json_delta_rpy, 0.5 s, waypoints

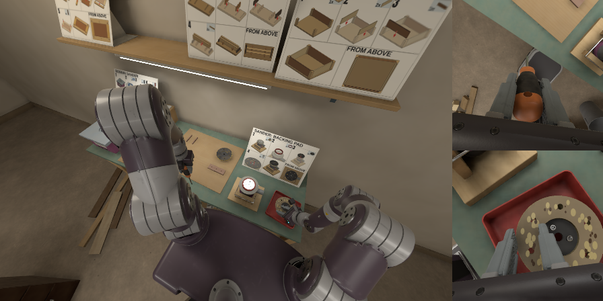R 378 -156 60, 32 48 -82, 87 -48 6, 32. L 251 345 375, 1 1 -100, 41 -91 0, 33. Base. Camera 10 31 979, 55 25 -80, 42 -91 0

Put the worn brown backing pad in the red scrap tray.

{"right": {"position": {"x": 0.5, "y": -0.1, "z": -20.1}, "rotation": {"roll": -0.1, "pitch": -0.2, "yaw": -0.1}, "grip": 0.31}, "left": {"position": {"x": -0.2, "y": -0.2, "z": 0.3}, "grip": 0.00}, "base": {"forward": 0.0, "left": -0.2, "turn_left": 0.0}}
